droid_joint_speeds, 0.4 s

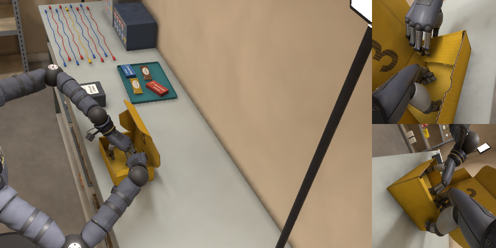R joints 52 38 -41 89 94 -62 -76, 612 -118 55, 49 28 -82, -16 96 23, 43, tips 15 18 124, 21 78 126, 4 75 125, -12 72 122, -28 74 109. L joints 86 28 -92 98 64 -56 38, 559 -3 17, 0 0 -100, -76 65 0, 52, tips 12 -13 124, 21 -79 125, 4 -81 125, -12 -83 122, -28 -85 109. Torso joints 613. Base. Camera 215 -1194 1260, 36 68 -64, 92 -39 10

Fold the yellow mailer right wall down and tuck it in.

[0.00, 0.09, -0.14, 0.30, -0.52, 0.18, 0.33, 0.77, 0.003, 0.019, -0.002, 0.000, -0.013, -0.001, 0.000, -0.010, -0.001, 0.000, -0.005, 0.000, 0.000, -0.006, 0.000, 0.00, 0.00, 0.00, 0.00, 0.00, 0.00, 0.00, 0.43, 0.000, 0.000, 0.000, 0.000, 0.000, 0.000, 0.000, 0.000, 0.000, 0.000, 0.000, 0.000, 0.000, 0.000, 0.000, 0.000, 0.000, 0.000, 0.000]
